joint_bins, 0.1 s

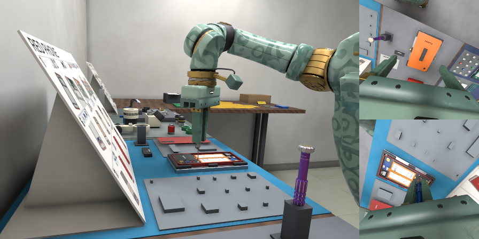R joints 137 48 -119 111 -102 92 -96, 526 -239 78, -1 0 -100, 82 57 0, 13. L joints 139 44 -95 97 159 -129 101, 535 224 234, 0 0 -100, 0 100 0, 110. Torso joints 141. Base. Camera 807 268 221, -40 -90 -18, -91 40 5

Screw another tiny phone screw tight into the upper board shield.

125 129 131 128 126 130 172 1 128 128 128 128 128 128 128 255 128 128 128 128
